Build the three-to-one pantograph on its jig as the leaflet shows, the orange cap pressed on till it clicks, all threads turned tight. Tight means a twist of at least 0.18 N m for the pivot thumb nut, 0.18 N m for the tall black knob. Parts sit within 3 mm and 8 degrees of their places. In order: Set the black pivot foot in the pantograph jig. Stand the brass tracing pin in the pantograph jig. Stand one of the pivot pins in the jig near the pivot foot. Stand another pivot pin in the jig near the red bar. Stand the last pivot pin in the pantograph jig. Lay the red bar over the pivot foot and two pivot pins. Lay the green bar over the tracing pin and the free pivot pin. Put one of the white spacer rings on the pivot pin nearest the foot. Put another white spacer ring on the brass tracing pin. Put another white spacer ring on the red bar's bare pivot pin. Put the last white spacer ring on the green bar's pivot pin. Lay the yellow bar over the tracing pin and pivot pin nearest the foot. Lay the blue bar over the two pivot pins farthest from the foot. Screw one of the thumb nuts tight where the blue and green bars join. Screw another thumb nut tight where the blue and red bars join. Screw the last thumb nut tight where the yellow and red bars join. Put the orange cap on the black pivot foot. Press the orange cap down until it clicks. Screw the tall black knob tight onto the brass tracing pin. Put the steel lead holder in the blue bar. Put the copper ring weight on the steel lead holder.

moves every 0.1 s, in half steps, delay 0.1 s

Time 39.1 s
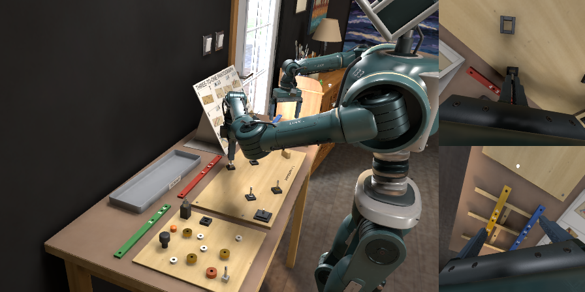C525 R571635613499600500405499470110e645567617 L513648539498600499512499401005e523595465

L506526499
L506526499
L506526499
L506526499
L506526499
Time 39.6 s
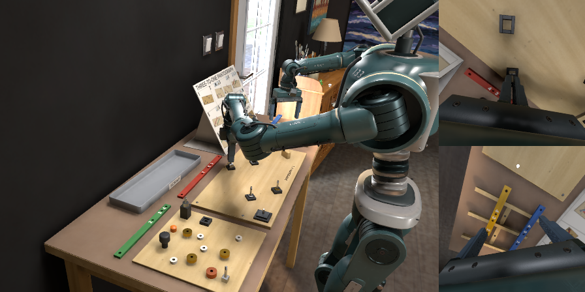C525 R571635613499600500405499470110e645567617 L513650539498600499512499401005e523596464

L506526499
L498500501500500500500
hold
hold
L501500502
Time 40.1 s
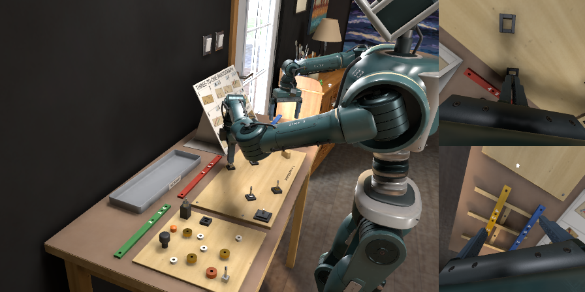C525 R571635613499600500405499470110e645568617 L513651539498600498512498401005e523596465

hold
hold
L504500500
L508502497502500499500
L502502496
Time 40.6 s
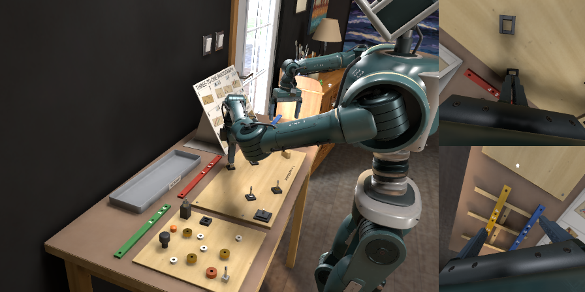C525 R571635613499600500405499470110e645567617 L514650539498600499512499401005e523596464

L493502497
L492502498
L496502500
L504500502
L509502504
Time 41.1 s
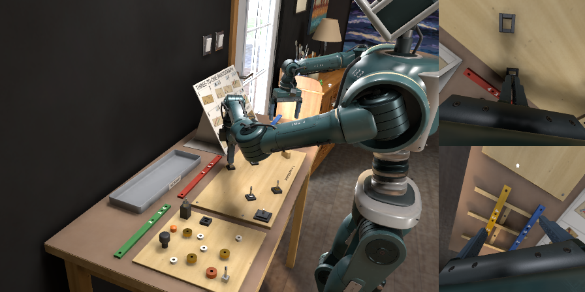C525 R571635613499600500405499470110e645567617 L513651539498600499512499401005e523596464

L507502500
L503502498
L498504497499500498500
hold
L497504499
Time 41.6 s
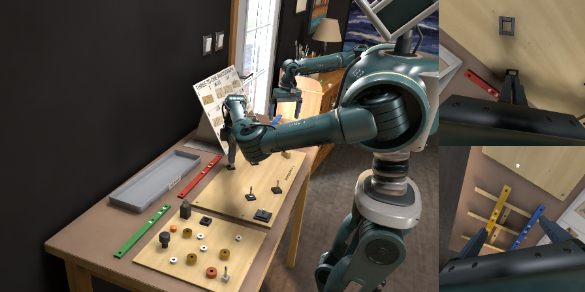C525 R571635613499600500405499470110e645567617 L514650539499600499512500401005e523596464

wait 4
L499508498
L499510498
L500500500500500500500
hold
hold
hold
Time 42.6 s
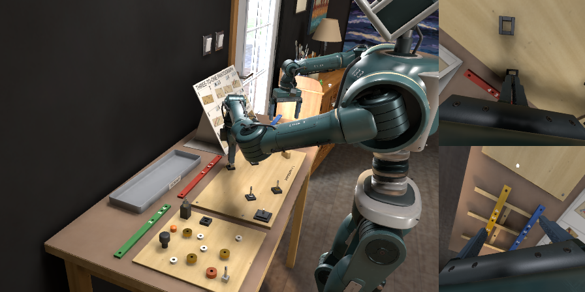C525 R571635613499600500405499470110e645567617 L514650539499600499512499401005e524596464

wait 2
L495502496498500501500
L492502495
L500502496
L508502497
L510502501
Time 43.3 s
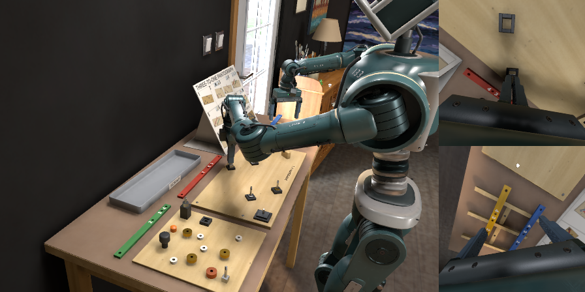C525 R571635613499600500405499470110e645567617 L513651539498600499512500401005e523596464

L505502504
L497502502
L491504501
L493504497
L500502496
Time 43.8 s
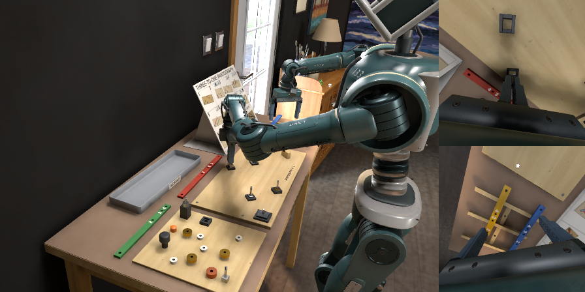C525 R571635613499600500405499470110e645567617 L513651539498600498512499401005e524596464

L503502498
L506502501
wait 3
L503506501
L503510501
L503514501
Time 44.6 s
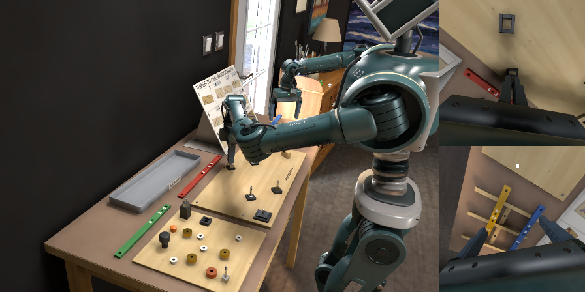C525 R571635613499600500405499470110e645567617 L513651539498600499512499401005e524596464

L500500500
hold
hold
hold
hold
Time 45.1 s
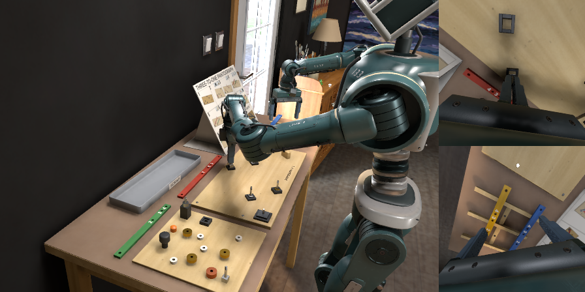C525 R571635613499600500405499470110e645567617 L513651539498600498512499401005e524596464

hold
L506502501500488500500
L508502505500478500500
L504502502500482500500
L496504500499496498500
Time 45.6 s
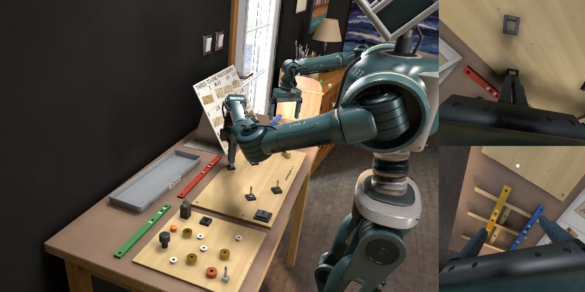C525 R571635613499600500405499470110e645567617 L514650539498600498522499403005e524597465

L494504499499510498500
L496504498500522500500
L503504498501528502500
L509504499500526500500
L506504501499518498500
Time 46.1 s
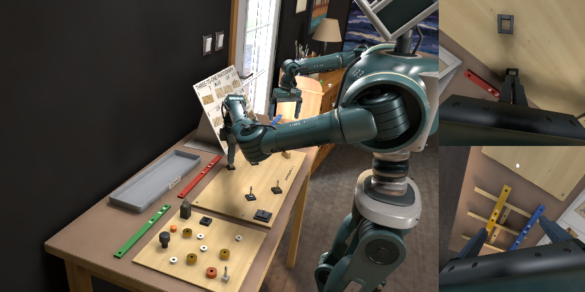C525 R571635613499600500405499470110e645567617 L514650539498600499506499400005e524596464

L501504502499506498500
L500504500499490498500
L500504500500480500500
L500504500500484500500
hold
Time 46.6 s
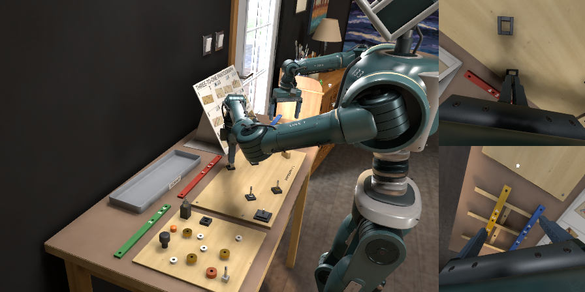C525 R571635613499600500405499470110e645567617 L514650539498600498512499401005e524597465

hold
L500506500
L499508498
L497510499498500501500
L500500500500500500500
L499500498
L500500500500500500500
L500500500
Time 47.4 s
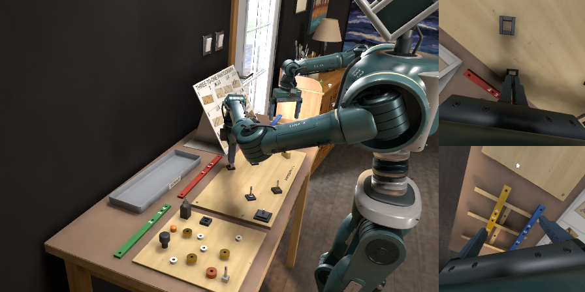C525 R571635613499600500405499470110e645567617 L514651539499600499512499401005e524597464

hold
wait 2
L499502498
L499506498
L500508500
L500510500498500501500
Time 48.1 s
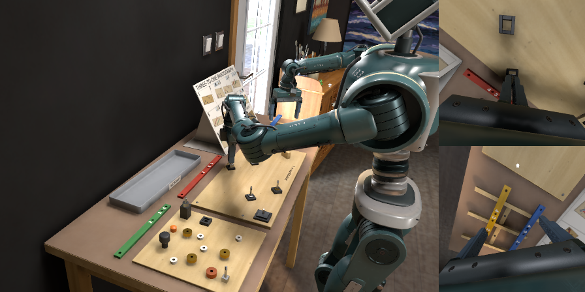C525 R571635613499600500405499470110e645567617 L514651539498600499512499401005e524597464

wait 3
L499508498
hold
hold
L497508499
hold
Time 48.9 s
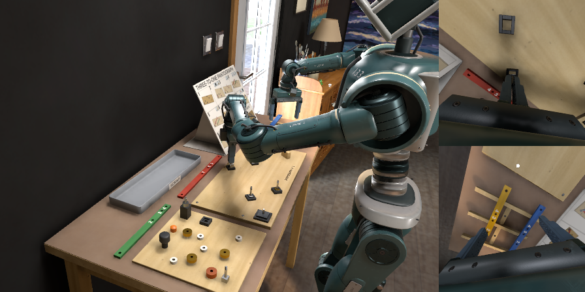C525 R571635613499600500405499470110e645567617 L513651539498600498512499401005e524597465

L500508500
L503508501
hold
L506508501
L506508499
L508508497
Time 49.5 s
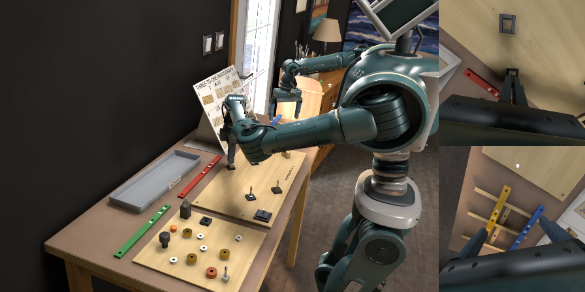C525 R571635613499600500405499470110e645567617 L513651539497600498513498401005e524597465

hold
L507508496
L504508495
hold
L501510494
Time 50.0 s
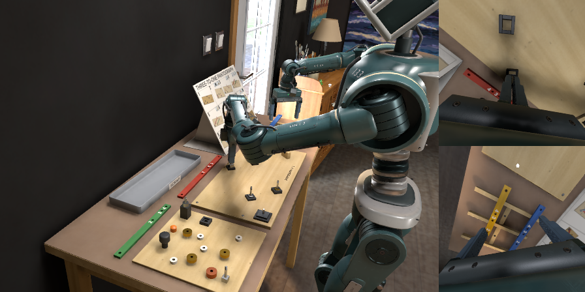C525 R571635613499600500405499470110e645567617 L514651539497600499513499401005e524597464

L500510493
L499510494
L497510495
L495510496
hold
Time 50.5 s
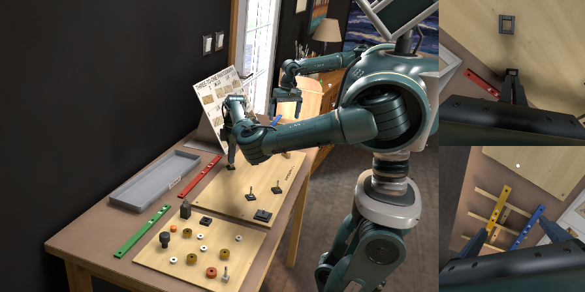C525 R571635613499600500405499470110e645567617 L513651538498600499512499401005e524597464

L497508499
L499508498
hold
L501508497
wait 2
L501510502
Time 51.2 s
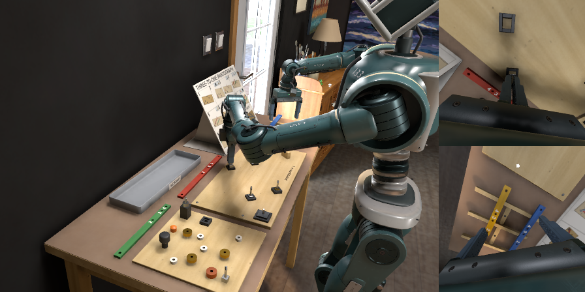C525 R571635613499600500405499470110e645567617 L513651539498600499512499401005e524597464

L502510503
L505508504
hold
L509510506
L509508506
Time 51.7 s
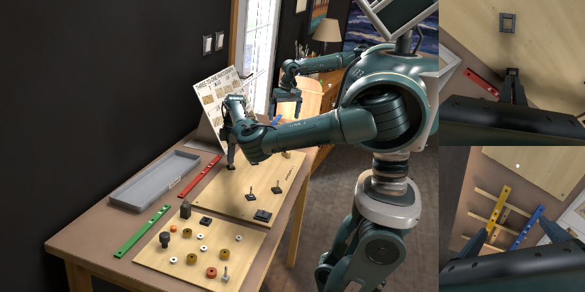C525 R571635613499600500405499470110e645567617 L513651539497600498513498401005e524597465

L510508505
L512508504
L515508505
L511508503
L506510499
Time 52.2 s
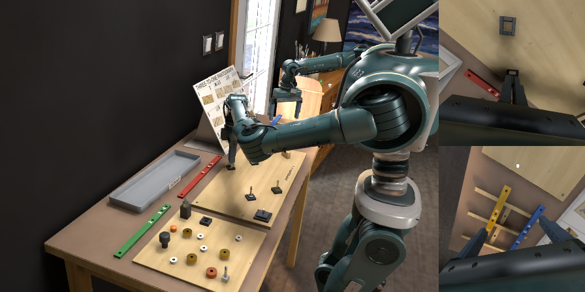C525 R571635613499600500405499470110e645567617 L514650539497600498513498401005e525597465

L505510497
L504508495
L502508492
L499508491
L498508489
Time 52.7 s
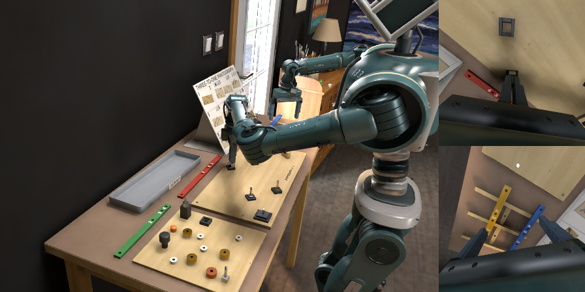C525 R571635613499600500405499470110e645567617 L515650539497600499512500401005e524597464

L495510489
L494510487
L491508486
L495510489
L499510494
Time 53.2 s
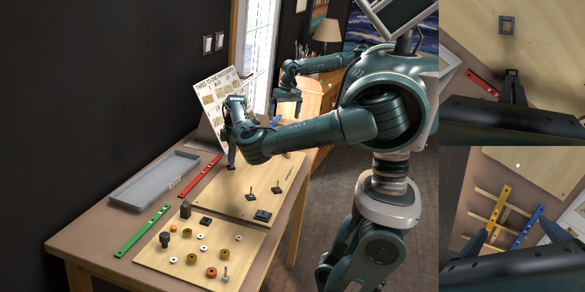C525 R571635613499600500405499470110e645567617 L514651538498600500512501401005e524598463

L501510494
L501512494
L500512496
L500510496
hold
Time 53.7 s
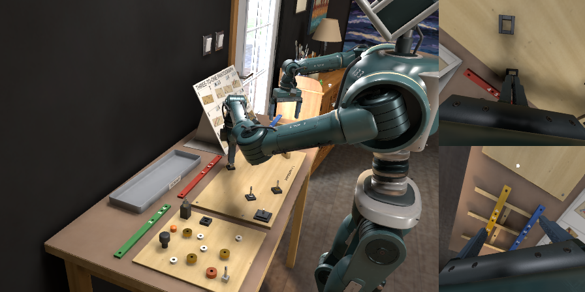C525 R571635613499600500405499470110e645567617 L514651539498600499512499401005e524597464

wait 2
L500508496
L499508494
L496508493
L495510492
L495508492
L493508493
L494510494
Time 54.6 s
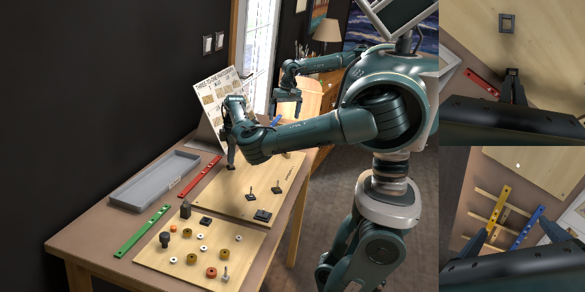C525 R571635613499600500405499470110e645567617 L513651538498600499512500401005e524597464

hold
hold
L498506497
L499508498500498500500
hold
L497510499502500499500
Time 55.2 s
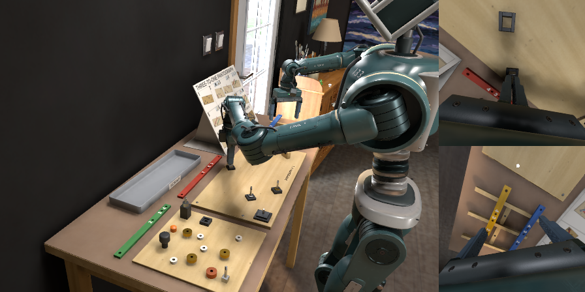C525 R571635613499600500405499470110e645567617 L513651538498600500513500401005e524598464

hold
hold
L499508498
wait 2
L496508498
hold
L497508499
L498508501
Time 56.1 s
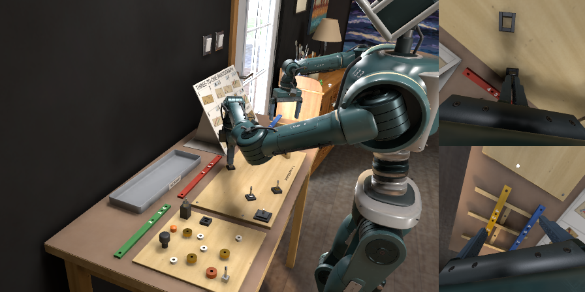C525 R571635613499600500405499470110e645567617 L513651538498600500512500401005e524598463

hold
L499508498
L502508499
hold
L498508497
L500508496
hold
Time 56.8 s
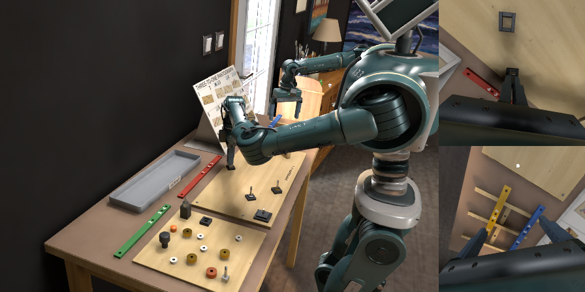C525 R571635613499600500405499470110e645567617 L513652538498600501512501401005e524598463

L498508497
L495508496
hold
hold
L492510498
L493508500
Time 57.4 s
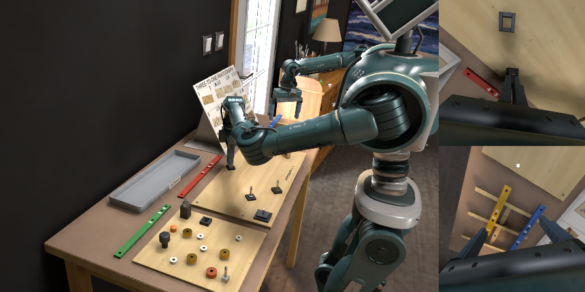C525 R571635613499600500405499470110e645567617 L513652538498600501512501401005e524598463

hold
L494508501
L492508503
L495508503
hold
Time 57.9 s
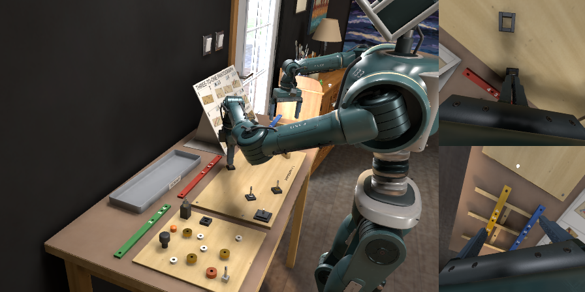C525 R571635613499600500405499470110e645567617 L513651538499600499512500401005e524598464

L498508504
hold
L500508504
L501506502
L503506501
L506508501
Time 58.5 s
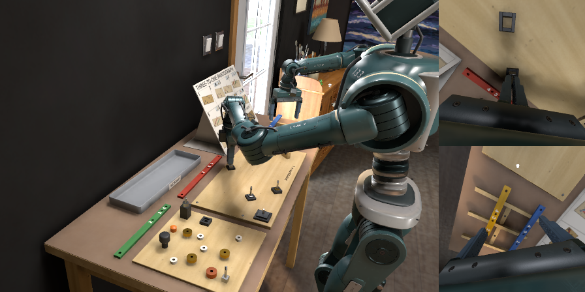C525 R571635613499600500405499470110e645567617 L513651538498600500513500401005e524598464

L504508500500500500500
L505508497
hold
L506508494
L503508493
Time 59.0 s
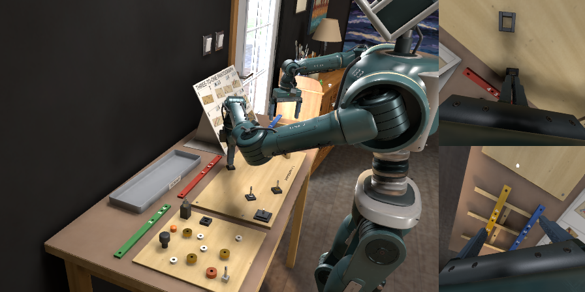C525 R571635613499600500405499470110e645567617 L513652538497600501513501401005e524598463

L502508492
L504508495
L502510496
hold
L501510497
L501510497498498497500
